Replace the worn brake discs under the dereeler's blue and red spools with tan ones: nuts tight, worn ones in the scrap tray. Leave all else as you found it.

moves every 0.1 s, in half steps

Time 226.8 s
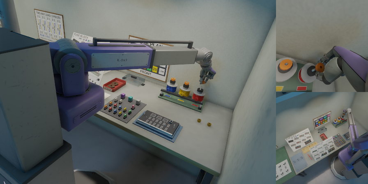C529 R619618520499600500579501562023t514524622i524562623m506563622r492528564l483531556e577565489

Rt503516495i498493498m500494497
Rt502513497i498494499m500495498
hold
hold
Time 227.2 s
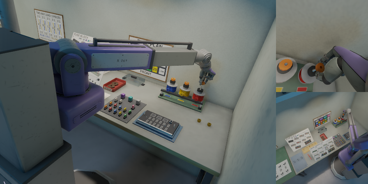C529 R619619521500600500579500562024t514523622i524562623m506563622r492528564l483531556e577567489

Rt502514496
hold
hold
R500504500
R498508501
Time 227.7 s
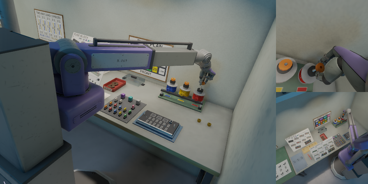C529 R619619521500600500579500562024t514524622i524562623m506563622r492528564l483531556e577568489

R498510501
R499512498
R499512498
R499510498
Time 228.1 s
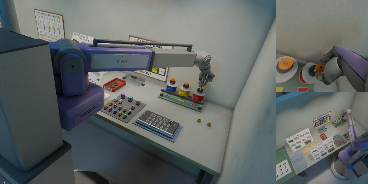C529 R619622521500600500579500562024t514524622i524562623m506563622r492528564l483531556e577570489

R499510498
R499508498
R499504498
hold
